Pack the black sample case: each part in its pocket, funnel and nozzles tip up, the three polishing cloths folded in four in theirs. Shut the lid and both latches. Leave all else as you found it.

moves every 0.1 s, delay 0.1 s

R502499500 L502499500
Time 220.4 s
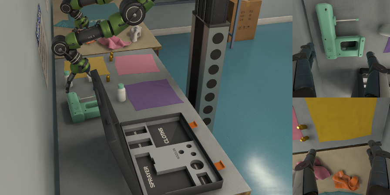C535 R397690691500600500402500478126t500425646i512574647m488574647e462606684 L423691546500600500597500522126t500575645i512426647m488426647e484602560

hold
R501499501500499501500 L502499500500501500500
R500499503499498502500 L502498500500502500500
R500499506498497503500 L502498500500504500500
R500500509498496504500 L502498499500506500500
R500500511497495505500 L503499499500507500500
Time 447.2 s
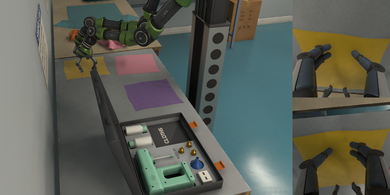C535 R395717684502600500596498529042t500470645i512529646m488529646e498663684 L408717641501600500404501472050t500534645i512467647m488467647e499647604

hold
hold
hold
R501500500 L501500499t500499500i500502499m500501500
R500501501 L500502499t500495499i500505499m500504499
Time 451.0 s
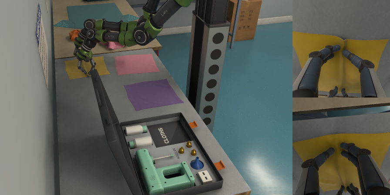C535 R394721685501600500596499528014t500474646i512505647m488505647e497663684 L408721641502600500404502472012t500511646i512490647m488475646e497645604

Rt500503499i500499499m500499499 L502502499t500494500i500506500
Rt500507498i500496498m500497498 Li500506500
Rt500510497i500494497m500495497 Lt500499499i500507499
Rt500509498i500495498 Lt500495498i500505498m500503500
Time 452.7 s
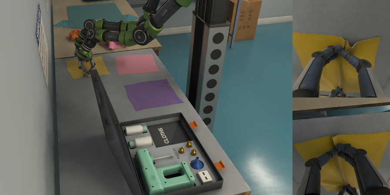C535 R395721685502600500596498529000t500485643i512496644m488496645e497663684 L408721641502600500404502472000t500504644i512494647m488486644e497645604

R500494500 L501495499m500504499
R500491500 L502493498i500520491
R501490500 L502492498
R501490500 L502491498m500504499
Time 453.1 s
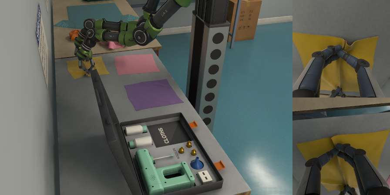C535 R395720685502600500596498529000t500486643i512495644m488496644e497663684 L408720641502600500404502472000t500499642i512494647m488489642e498646604

R501490500 L501491499t500486492i500520490
R501490500 L501490499
R501491500 L501491499
R500491500 L501492499i500521490
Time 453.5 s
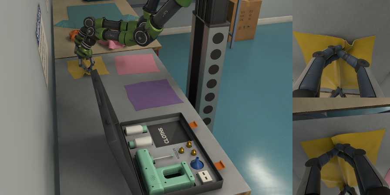C535 R395717685502600500596498529000t500486643i512495644m488496644e497663684 L408717641502600500404502472000t500499642i512494648m488490643e498646603

L502494499m500504499
R500494500 L502495499
hold
hold
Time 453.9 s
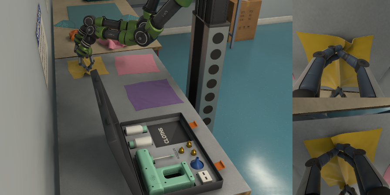C535 R395715685502600500596498529000t500486643i512495644m488496644e497663684 L408715641502600500404502472000t500499642i512494648m488490643e499647603

Lt500485491
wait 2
R501497499 L501498498m500504498
R501496499 L501496498i500521489
R501493500 L501494498
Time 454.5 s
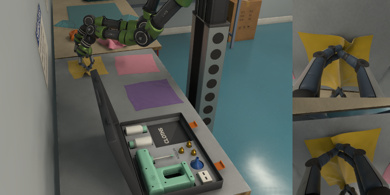C535 R395715685502600500596498529000t500486643i512495644m488496644e497663684 L408715641502600500404502472000t500498642i512494648m488490643e499647603

R501491500 L501491499
R500487500 L500488499
R500484500 L500485499
R500481500 L500482499
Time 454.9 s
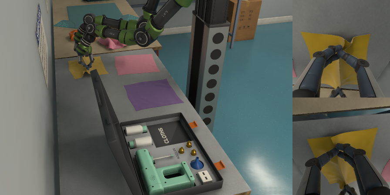C535 R395712685502600500596498529000t500486643i512495644m488496644e497663684 L408712641502600500404502472000t500498642i512494648m488490643e499647603

R500480499 L500480499
R500478499 L500479498
R500478499 L500478498
R500477500 L500478498
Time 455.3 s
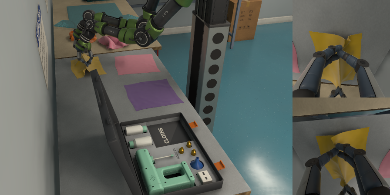C535 R394706685502600500596498529000t500486643i512495644m488496644e496663684 L407706640502600500404502472000t500498642i512494648m488490643e499647603

R500477500 L500478499
R501477500 L500478499
R501477500 L500478499
R501477500 L500478499
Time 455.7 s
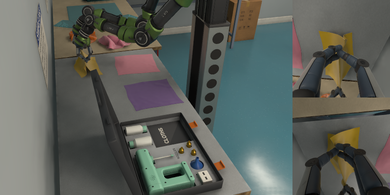C535 R394699685502600500596498529000t500486643i512495644m488496644e495662684 L407699640502600500404502472000t500498642i512494648m488490643e499647603

R500477499 L500478499
R500477499 L500478498
R500478499 L500478498
R501479499 L500479498
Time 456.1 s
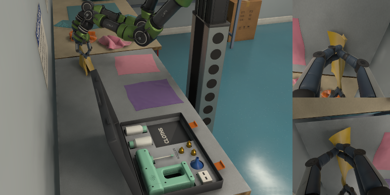C535 R394693685502600500596498529000t500486643i512495644m488496644e493661684 L407693640502600500404502472000t500498642i512494648m488490643e498646603

R501481500 L500480499
R501483500 L500483499
R501486500 L500486499
R500489499 L501490499
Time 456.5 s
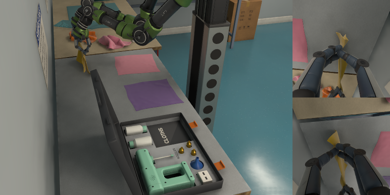C535 R394687685502600500596498529000t500486643i512495644m488496644e491661684 L406687640502600500404502472000t500498642i512494648m488490643e497645604

R501492499 L501493499
hold
L501497499
Lt500486492
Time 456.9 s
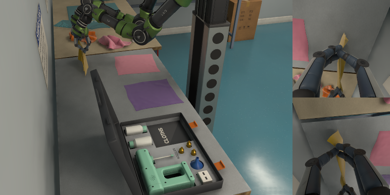C535 R394685685502600500596498529000t500486643i512495644m488496644e490660684 L406685640502600500404502472000t500498642i512494648m488490643e496645604

hold
hold
hold
hold
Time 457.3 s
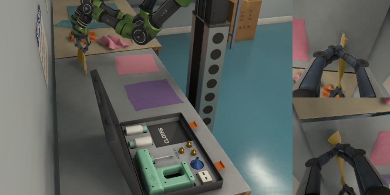C535 R394685685502600500596498529000t500486643i512495644m488496644e490660684 L406685640502600500404502472000t500498642i512495648m488490643e496645604

hold
hold
hold
hold
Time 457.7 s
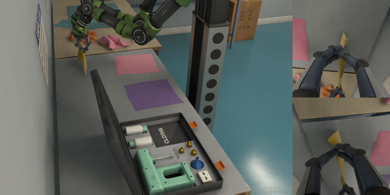C535 R394685685502600500596498529000t500486643i512495644m488496644e490660684 L406685640502600500404502472000t500498642i512495648m488490643e496645604

hold
hold
hold
hold
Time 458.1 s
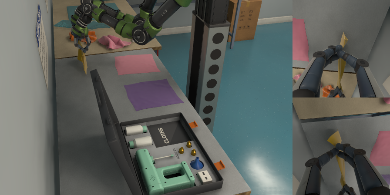C535 R394685685502600500596498529000t500486643i512495644m488496644e490660684 L406685640502600500404502472000t500498642i512495648m488490643e496645604

hold
hold
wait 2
R501501500 L502501499
R502503500 L503503499
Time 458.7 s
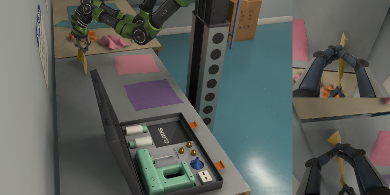C535 R394685685502600500596498529000t500486643i512495644m488496644e490660684 L406685640502600500404502472000t500498642i512495648m488490643e496645604

R503507500 L504507499
R504511500 L504511500
R506515501 L506516500
R509518502500500501500 L509519501500500501500
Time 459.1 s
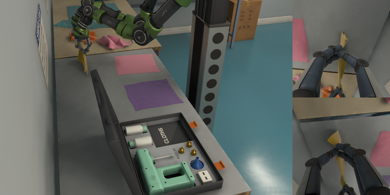C535 R394687685502600500596498529000t500486643i512495644m488496644e491661684 L407687640502600500404502472000t500498642i512495648m488490643e497645604

R511520503500500502500 L512520502500500502500
R514521504500500503500 L514521503500500503500
R517520504500500503500 L517520503499500503500
R519519505499500504500 L519519504499500504500
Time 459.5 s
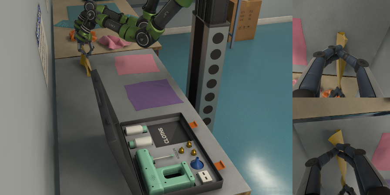C535 R398694686500600500596500529000t500486643i512495644m488496644e496663684 L410694641500600500404500471000t500498642i512495648m488490643e500648603

R520518505499500504500 L521518504499500504500
R521517505499500504500 L522518505499500504500
R521518505499500504500 L522518505499500504500
R522518505499500504500 L521518504499500504500
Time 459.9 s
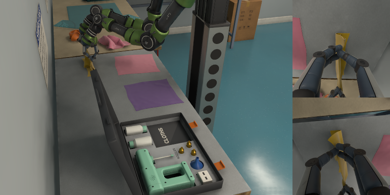C535 R404700688496600499596504529000t500486643i512495644m488496644e505665684 L416700643496600499404496471000t500498642i512495648m488490643e507652602

R522517506499501505500 L521518504499500505500
R522517506499501505500 L522518504499501504500
R522516506499500504500 L523517505499500504500
R522516506499500504500 L523516505499500504500
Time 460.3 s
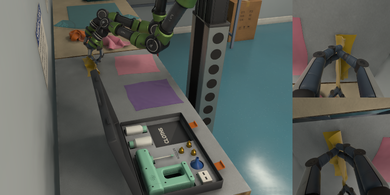C535 R410706690491600497595509528000t500486643i512495644m488496644e515667683 L422706645491600498404491472000t500498642i512495648m488490643e513656601

R522516505499500504500 L523516505499500504500
R523516506 L523515505499500504500
R524515506499500503500 L524515505499500503500
R524514506499500503500 L524515505499500503500
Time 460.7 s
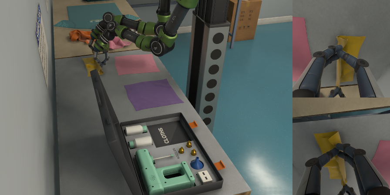C535 R417711692487599496595513528000t500486643i512495644m488496644e524667682 L429711647487599496405487472000t500498642i512495648m488490643e519659599

R523514506499500504500 L524515505499500503500
R522513506 L523514505499500503500
R520512505500500503500 L520512504
R517510504 L517510504499500502500
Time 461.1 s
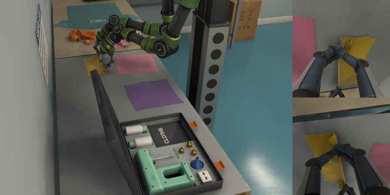C535 R424716694484599495594517528000t500486643i512495644m488496644e532667680 L436716649484599495406483472000t500498642i512495648m488490643e524661598

R513508503500500502500 L513508502
R509505502 L510506501
L506503500500500501500
hold
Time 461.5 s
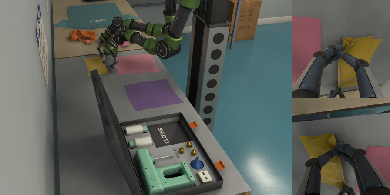C535 R428719695482598495594519528000t500486643i512495644m488496644e537666679 L440719650482598495406482472000t500498642i512495648m488490643e527662597

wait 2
Ri500490494
Rt500510496i500498497m500498497 Lt500495496i500512493m500501500
Rt500499500i500515501m500514501 Lt500512501i500495497m500493502
Rt500491502i500519501m500524502 Lt500523503i500484499m500488504
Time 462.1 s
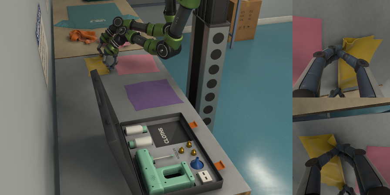C535 R428719695482598495594519528000t500486643i512496644m488496644e538666678 L440719650482598495406481472000t500498642i512495648m488490643e528662597

Rt500488503i500526502m500526502 Lt500525503i500481500m500488503
Ri500518502m500517502 Lt500517502i500486501m500492502
Rt500496501
Rm500502500 Lt500502500
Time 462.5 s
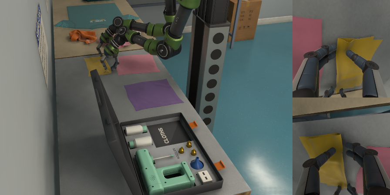C535 R428719695482598495594519528027t500477645i512520646m488521646e537666678 L440719650482598495406481472026t500522645i512479646m488478646e528662597

Ri500501500
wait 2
R499496499 L499496499
R496492499 L496492498
R489489497 L490489496
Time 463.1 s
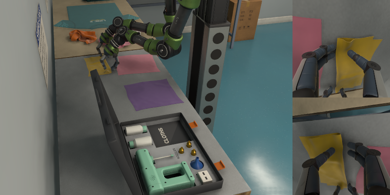C535 R428718695482598495594519528030t500476646i512523647m488523646e537666678 L440718650482598495406481472030t500524645i512477647m488477646e528662597

R481488494 L483488494
R472491491 L476491491
R465494489 L471495488
R460497488 L468498485
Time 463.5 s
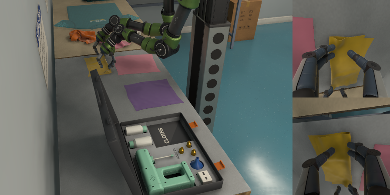C535 R421715693482598495594519528030t500476646i512523647m488523646e533667680 L434715648482598495406481472030t500524645i512477647m488477646e525661597

R458499487 L467499485
R459500487 L467501485
R462501488 L469502486
R470505491 L476506489
